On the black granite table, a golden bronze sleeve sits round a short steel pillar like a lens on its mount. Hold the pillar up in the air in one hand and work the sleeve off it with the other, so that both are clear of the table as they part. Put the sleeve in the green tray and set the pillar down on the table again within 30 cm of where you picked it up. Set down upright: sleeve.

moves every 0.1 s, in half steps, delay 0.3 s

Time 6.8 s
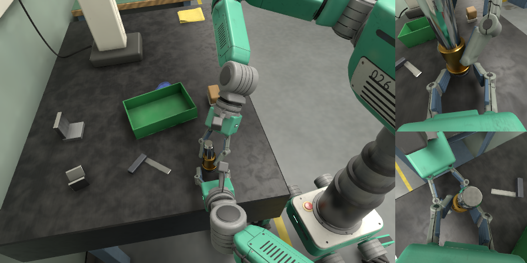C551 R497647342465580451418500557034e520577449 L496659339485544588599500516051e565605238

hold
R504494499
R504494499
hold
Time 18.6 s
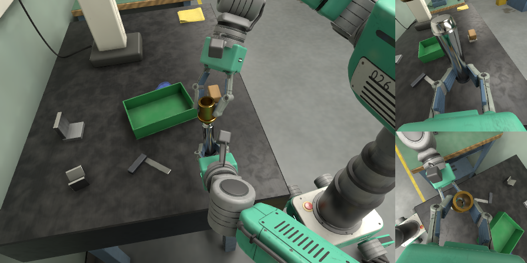C551 R497600342468580449415500553034e529557453 L497633339485545588599500516025e566586236

hold
R486500523500508502500 L502506499
R466504551500516502500 L502518499
R451510572500524500500 L504528499
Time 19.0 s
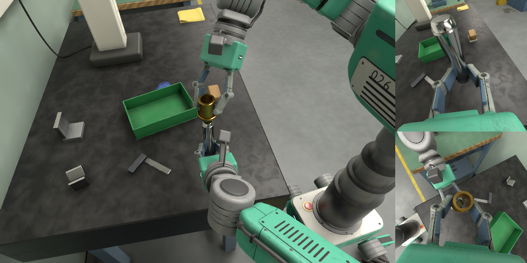C551 R497599342468580449415500553034e529556453 L497632339485545588599500516025e566586236

R444516581500528500500 L504532499
R444518583500528500500e510530544 L502536499502500500500
R444520583500528500500 L502538499
R442524582502528500500 L505538497
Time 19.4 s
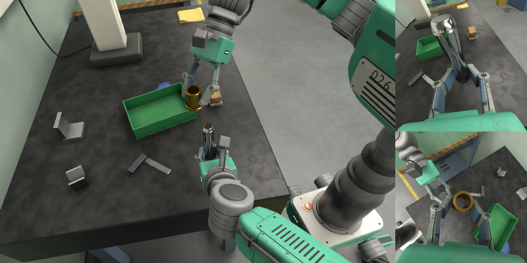C551 R489601354461580454423500564034e531558460 L497638339485545588599500516025e566589236

R443528580502528500500 L503536497
R445534579500528500500 L503532497
R447540577500528502500 L505530497
R450546574501526502500 L504524499
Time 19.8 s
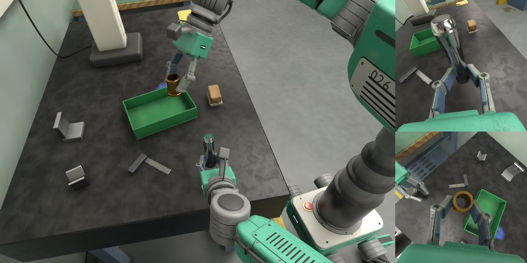C551 R476607372453580463438500578034e535564470 L497647339485544589599500516025e565596237

R454552569502524500500 L502522499
R458562561500522500500 L503518497
R463574557500520500500 L503516497
R472582545501516502500 L504512499
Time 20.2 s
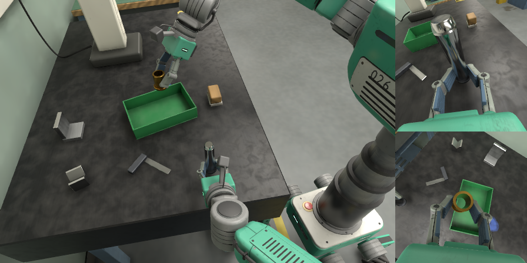C551 R464617390446580473455500589034e537569476 L497654339485544589599500516025e565601237

R482588531500510502500e486542499 L504506499e499522504
R492590516500506500500e483542494 L503502497e500520502
R499588506 L503500497e499512504
R502574499 L502498499502500500500e496506507
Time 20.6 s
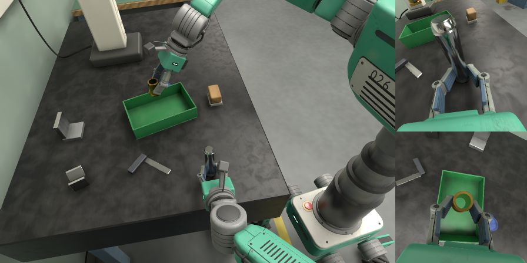C551 R456635401443580480467500594034e537576479 L497658339485544588599500516025e565604238

R504558499
R504538499
R504522499
R504508499
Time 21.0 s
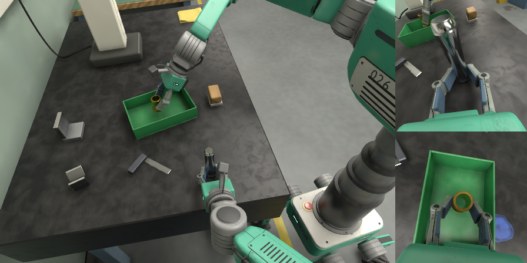C551 R455654403443580481469500595034e534584478 L496659339485544589599500516025e565606238

hold
hold
R502500499500500500521 L504496499500500500525
hold
